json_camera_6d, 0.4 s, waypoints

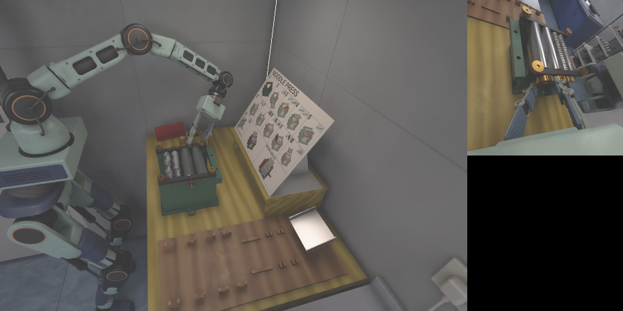R -147 -51 967, -36 91 -18, -71 -39 -59, 43. Base. Camera 700, 4 -79 -62
{"arm": {"position": [-0.147, -0.051, 0.967], "rotation": [0.606, 0.085, -0.791, -0.708, -0.395, -0.585], "gripper": 0.043}, "base": [0.000, 0.000, 0.000]}

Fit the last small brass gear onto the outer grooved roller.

{"arm": {"position": [-0.143, -0.060, 0.970], "rotation": [0.609, 0.089, -0.788, -0.704, -0.396, -0.589], "gripper": 0.052}, "base": [0.000, 0.000, 0.000]}
